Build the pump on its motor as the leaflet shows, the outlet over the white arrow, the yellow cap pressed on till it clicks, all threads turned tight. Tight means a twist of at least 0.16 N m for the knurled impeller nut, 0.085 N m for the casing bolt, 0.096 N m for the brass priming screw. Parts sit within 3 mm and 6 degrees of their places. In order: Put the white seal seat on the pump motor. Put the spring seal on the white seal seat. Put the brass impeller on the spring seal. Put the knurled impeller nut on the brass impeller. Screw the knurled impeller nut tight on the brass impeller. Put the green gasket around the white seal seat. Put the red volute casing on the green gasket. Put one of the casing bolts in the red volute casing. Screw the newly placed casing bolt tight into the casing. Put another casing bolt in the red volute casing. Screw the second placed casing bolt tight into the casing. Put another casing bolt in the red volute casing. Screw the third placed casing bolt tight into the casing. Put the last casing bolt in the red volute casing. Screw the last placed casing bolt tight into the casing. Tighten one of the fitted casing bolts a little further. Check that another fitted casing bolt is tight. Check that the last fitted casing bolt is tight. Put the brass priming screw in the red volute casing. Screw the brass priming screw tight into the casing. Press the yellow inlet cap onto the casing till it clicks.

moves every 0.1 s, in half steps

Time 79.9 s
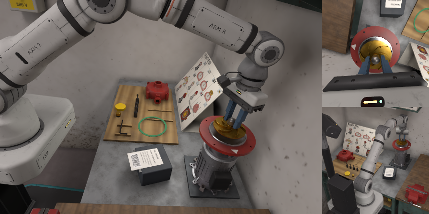C535 R565589367499600501458499591030e475512366

R500500500500454500500
R500500500500408500500
R500500500500392500500
R500500500500390500500
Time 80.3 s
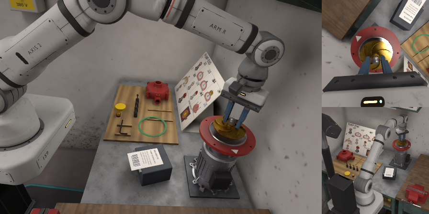C535 R565589367499600501417499556030e475512367

R500500500500390500500
R500500500500390500500
R498498500500390500500
R498498500502390500500
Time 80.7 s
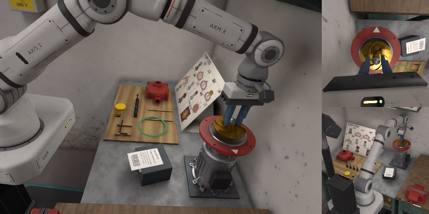C535 R565589367499600500403499476030e475512367

R500498500502390500500
R500500500500390500500
R500500500500390500500
R500500500500390500500
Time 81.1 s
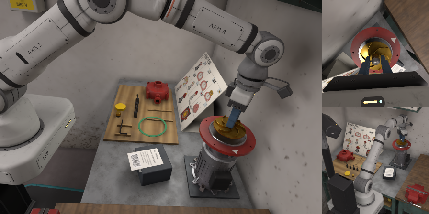C535 R565589367499600500452500412030e475512367

R500500498500390500500
R498500500500390500500
R498498500502390500500
R500498500502390500500
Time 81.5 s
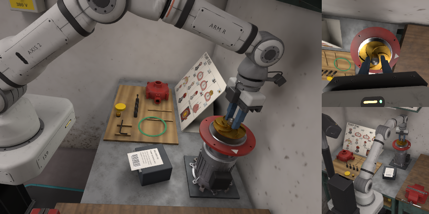C535 R565589367499600501532501405030e475512367

R500500500500390498500
R500500502500390498500
R500498500500390500500
R500500500500390500500
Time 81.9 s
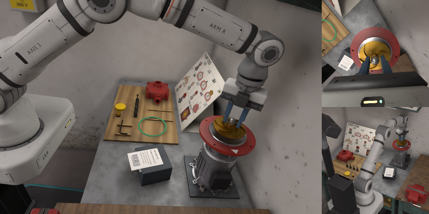C535 R565588367499600501592501460030e475512366

R500500500500390500500
R498498500500390500500
R500500500500390498500
R500500500500390498500
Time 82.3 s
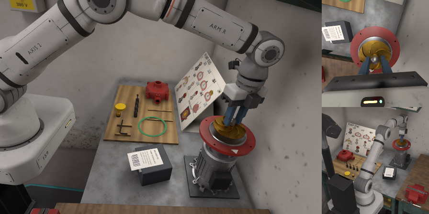C535 R565589367499600501591500541030e475512367

R500498500500390500500
R500498500500398500470
R500500500500436500500
R498500500
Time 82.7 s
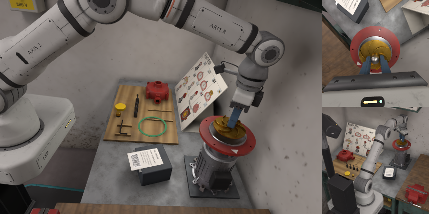C535 R565589367499600500545500589023e475512367

hold
R500500500500500500500
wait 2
R500500500500546500500
R500500500500592500500
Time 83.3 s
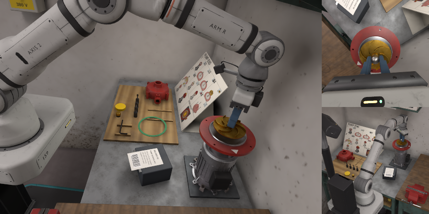C535 R565589367499600500555500583022e475512367

R500500502500608500500
R500500502500610500500
R500500502500610500500
R502500502500610500500
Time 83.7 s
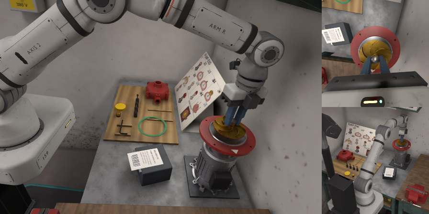C535 R565589367499600501599501516022e475512366

R502500502500610500500
R504500503500610500500
R504500503500610500500
R504500503500610500500
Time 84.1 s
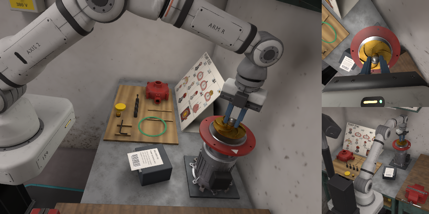C535 R565589367499600501578501438022e475511366

R504500503500610500500
R506500501500610500500
R506500501500610500500
R506500501500610500500
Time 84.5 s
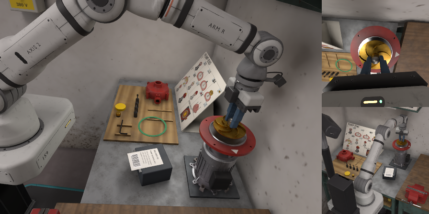C535 R564589367499600501507501400022e475512367

R506500499500610500500
R506500499498610500500
R507500497498610498500
R505500497498610498500
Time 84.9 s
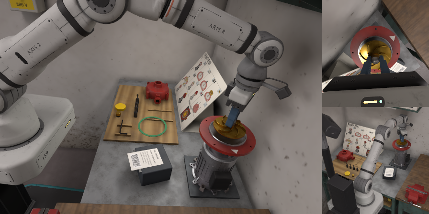C535 R564589368499600501431500427022e475512367

R505500497498610500500
R505500497498612500500
R505500497498612500500
R503500496498610500500
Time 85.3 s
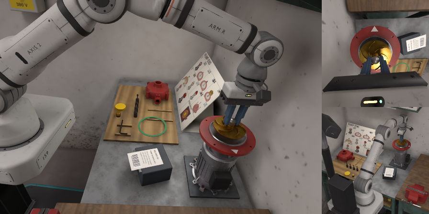C535 R565589368499600501400499502022e475512367

R503500496498610500500
R503500496498610500500
R501500496498610500500
R501500496498602502510
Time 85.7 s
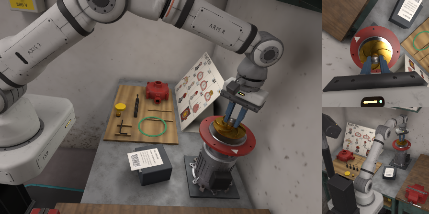C535 R565589368500600501434499575022e475512367

R501500496500564502508
R500500498500522500500
hold
hold
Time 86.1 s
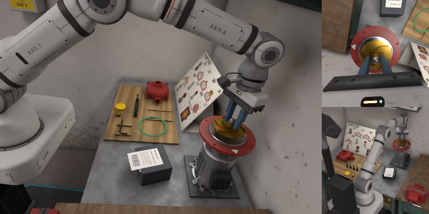C535 R565589367499600501458499591030e475512366

hold
hold
R498500500500454500500
R500500500500408500500
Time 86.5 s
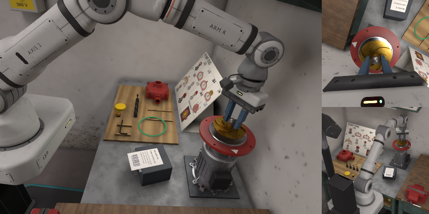C535 R565589367499600501438499578030e475512366

R500498500500392500500
R500498500500392500500
R498500500500390500500
R500500500500390500500
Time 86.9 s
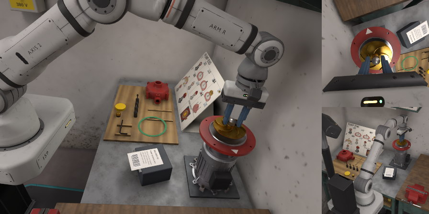C535 R565589367499600500400499507030e475512367

R500500500502390500500
R500500500502390500500
R498500500500390500500
R498498500500390498500
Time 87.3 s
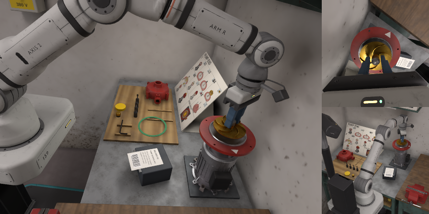C535 R565589367499600500427500431030e475512367

R500498500500390500500
R500498500500390500500
R500500502500390500500
R500500500500390500500
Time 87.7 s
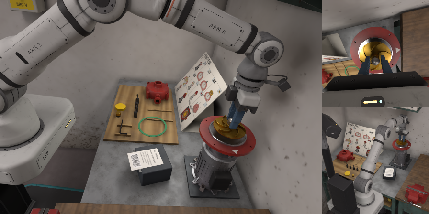C535 R565589367499600500502500400030e475512367

R500500500500390500500
R500500500500390500500
R500498500500390500500
R500498500500390500500
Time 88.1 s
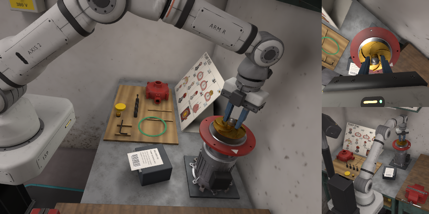C535 R565589367499600500575501434030e475512367

R500500500500390500500
R498500500500390500500
R498500500500390500500
R500500500502390500500
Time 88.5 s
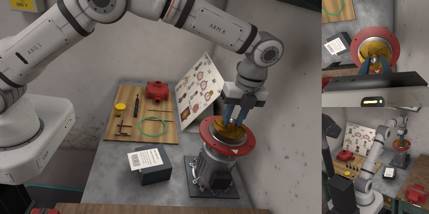C535 R565589367499600500599501511030e475512367

R500500500502390500500
R500500498500390498500
R498498500500390498500
R500498500500398500470
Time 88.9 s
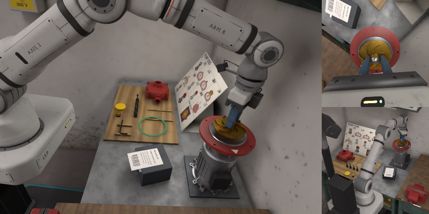C535 R565589367499600501560500580030e475512366

R500500500500436500500
hold
R500498500500496500500
R500498500
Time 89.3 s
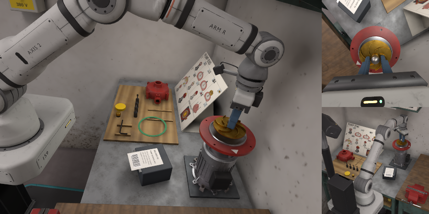C535 R565589367499600501543500590030e475512367

hold
hold
hold
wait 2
R500500500500546500500
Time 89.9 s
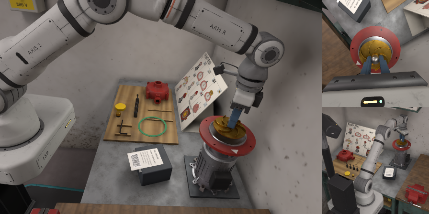C535 R565589367499600501543500590022e475512367

R500500500500594500500
R500500502500610500500
R500500502500610500500
R500500502500610500500
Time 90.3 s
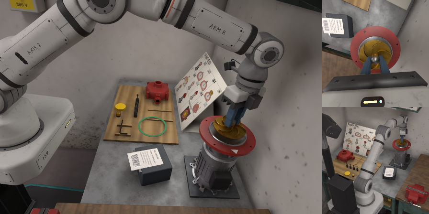C535 R565589367499600501593500536022e475512366

R502500502500610500500
R502500502500610500500
R502500502500610502500
R504500503500610502500
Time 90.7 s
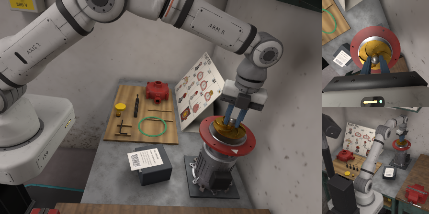C535 R565589367499600501589501455022e475512366

R504500503500610500500
R504500503500610500500
R506500501500610500500
R506500501500610500500
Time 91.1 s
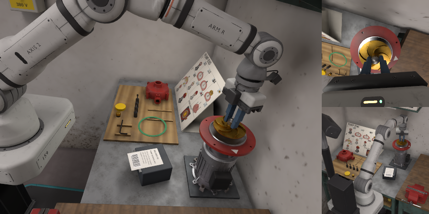C535 R564589367499600501527501404022e475512367

R506500501500610500500
R506500499498610500500
R506500499498610498500
R507500497498610498500
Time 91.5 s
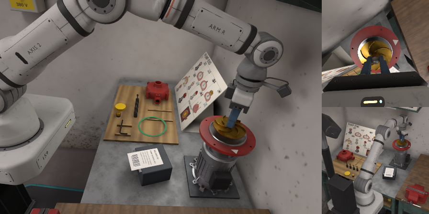C535 R564589367499600501448500415022e475512367

R505500497498610498500
R505500497498610500500
R505500497498610500500
R505500497498610500500
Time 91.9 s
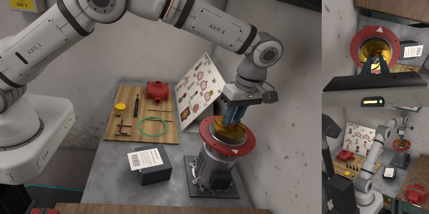C535 R565589368499600501402499481022e475512367

R503500496498610500500
R503500496498610500500
R501500496498610500500
R501500496498610500500
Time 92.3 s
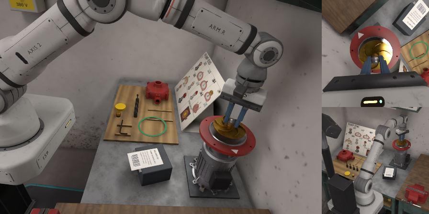C535 R565589368500600501420499560022e475512367

R501500496500604500510
R501500496500566500508
hold
hold
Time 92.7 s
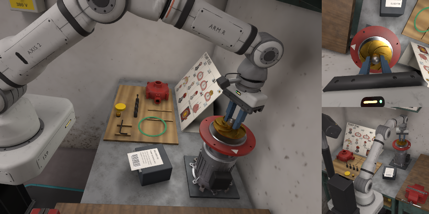C535 R565589367500600501458499591030e475512366

hold
hold
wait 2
R500498502500454500500
R500498502500408500500
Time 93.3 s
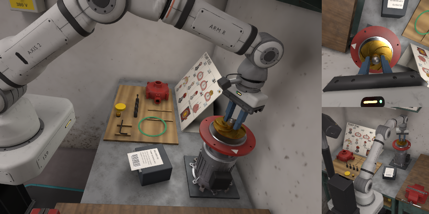C535 R565589367500600501446499584030e475512366

R498500500500392500500
R498500500500390500500
R500500500500390500500
R500500500500390500500
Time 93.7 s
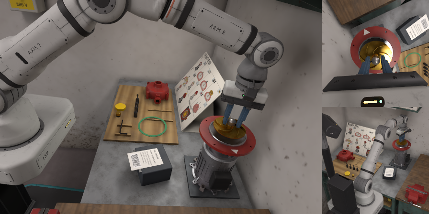C535 R565589367499600501402499518030e475512367

R500500500500390500500
R500498500500390500500
R500498500500390500500
R500500500500390500500
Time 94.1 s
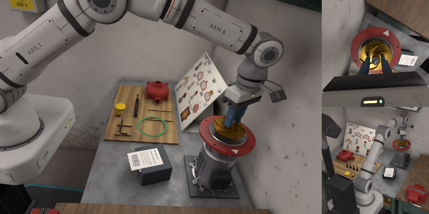C535 R565589367499600500421500439030e475512367

R500500500502390500500
R498500500502390500500
R498500498500390500500
R500498500500390500500
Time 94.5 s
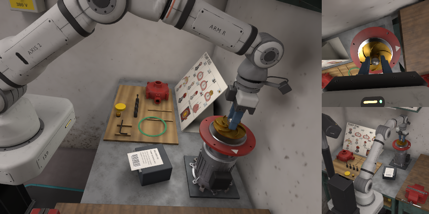C535 R565589367499600501491501400030e475512366

R500498502500390500500
R500500500500390498500
R500500500500390498500
R500498500500390500500
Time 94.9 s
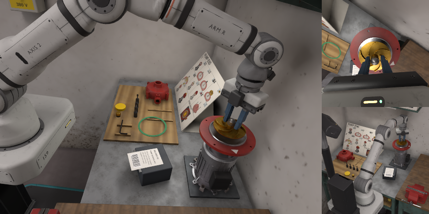C535 R565589367500600501568501426030e475512366

R500500500500390500500
R500500500500390500500
R498500500500390500500
R500500500500390500500
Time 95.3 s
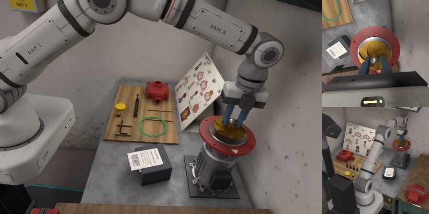C535 R565589367499600501600501500030e475512367

R500500500500390500500
R500498500500390498500
R498498500500390498500
R498498500500398500470
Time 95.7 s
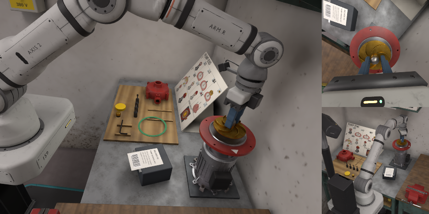C535 R565589367500600500567500574030e475512367

R500500500500436500500
hold
hold
R500498500500500500500
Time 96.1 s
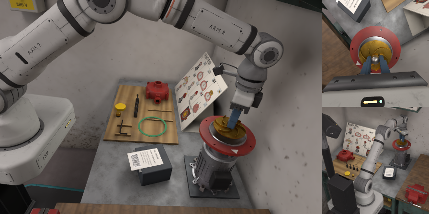C535 R565589367500600500544500590022e475512367

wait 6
R500496500
hold
hold
R500496500500546500500
R500496500500592500500
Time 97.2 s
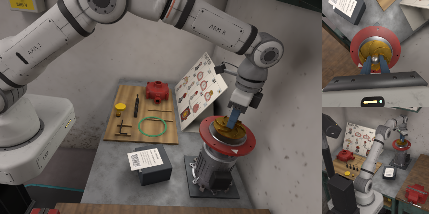C535 R565589367499600500563500578023e475512367

R500496500500610500500
R500498502500610500500
R500498502500612500500
R502498502500612500500
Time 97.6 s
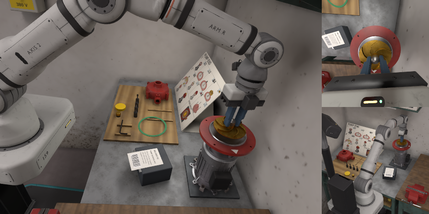C535 R565589367499600500600501506023e475512366

R502498502500612500500
R504498503500612500500
R504498503500610500500
R506498503500610500500
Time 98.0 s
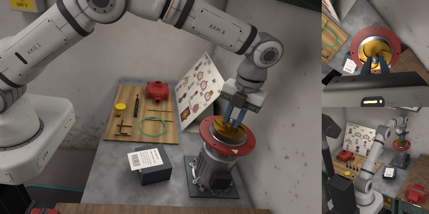C535 R564589367499600500572501430022e475512366

R506498501500610500500
R506498501500610498500
R506498501498612498500
R506498499500612498500
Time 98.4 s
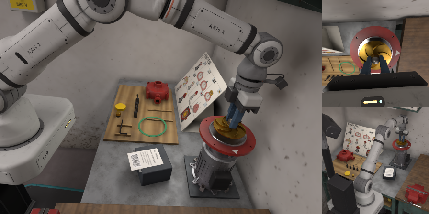C535 R565589367499600500497500400022e475512367

R504498499500610498500
R504498499500610500500
R502498498500612500500
R504498499500612498500
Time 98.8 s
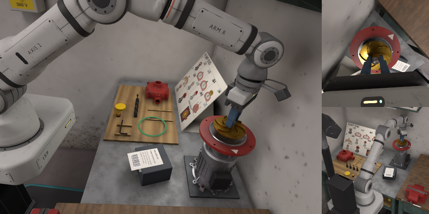C535 R565589367499600501424500435022e475512367

R502498498498610500500
R502498498498610500500
R502498498498610500500
R502498498498610500500
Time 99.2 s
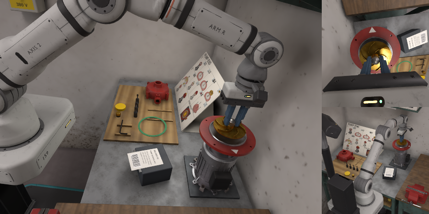C535 R565589367499600501401499511022e475512367

R502498498500612500500
R504498501500614500500
R504500501500612500500
R504500499498604500510
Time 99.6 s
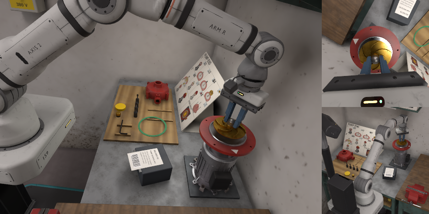C535 R565589367499600501441499580023e475512367

R501500496498566500508
R500500498
R498500500500504500500
hold
R500500500
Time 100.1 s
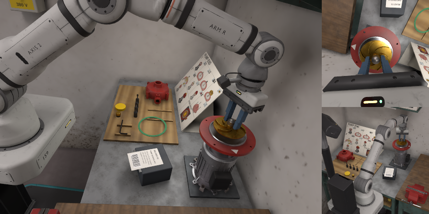C535 R565589367499600501458499591030e475512367

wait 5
R498500500
hold
R500500500
R500500500
hold
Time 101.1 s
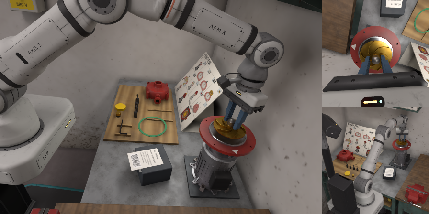C535 R565589367499600500457499590030e475512367

R500500500500496500500
R500498500500474500500
R500500500500450500500
R500500500500438500500
